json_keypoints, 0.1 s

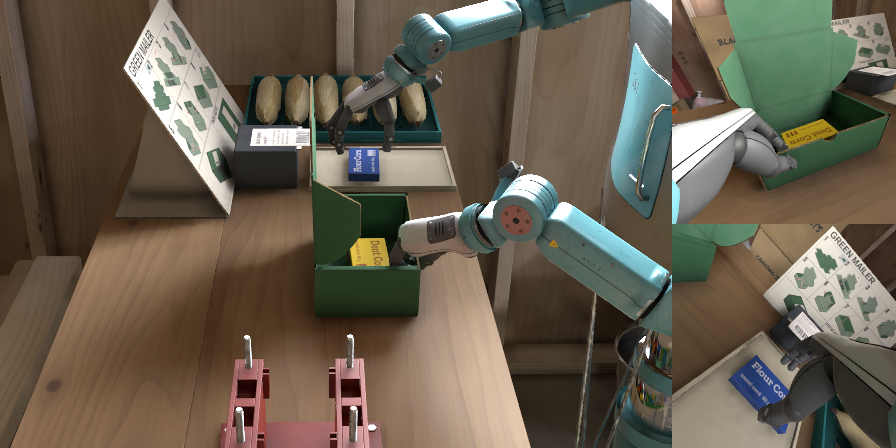R 504 -359 53, 2 0 -100, 99 11 2, 70, tips 15 4 124, 21 90 125, 4 90 125. L 442 68 63, 9 -54 -84, -100 -5 -7, 0, tips 15 -41 124, 17 -53 124, 4 -53 125. Base. Camera 565 1239 772, -1 -88 -48, -100 1 0
{"right": {"points": [501.4, -358.1, 172.7, 459.5, -363.3, 51.6, 549.1, -353.7, 53.8], "thumb": [15.1, 4.4, 124.4], "index": [21.2, 89.6, 125.4], "middle": [3.8, 89.5, 124.9]}, "left": {"points": [431.3, 133.2, 163.8, 431.9, 68.0, 62.5, 451.8, 69.0, 64.0], "thumb": [15.1, -40.8, 124.4], "index": [17.0, -52.7, 124.2], "middle": [4.2, -53.0, 125.2]}, "base": [0.0, 0.0, 0.000]}

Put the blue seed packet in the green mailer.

{"right": {"points": [504.5, -359.1, 171.7, 459.3, -360.9, 51.7, 549.8, -357.6, 51.7], "thumb": [15.2, 4.7, 124.4], "index": [21.2, 89.1, 125.4], "middle": [3.9, 89.0, 125.0]}, "left": {"points": [431.4, 133.5, 163.1, 431.9, 68.4, 61.8, 452.0, 69.4, 63.2], "thumb": [18.8, -64.9, 114.2], "index": [19.3, -37.2, 116.8], "middle": [4.5, -42.8, 119.4]}, "base": [-0.1, 0.0, 0.000]}
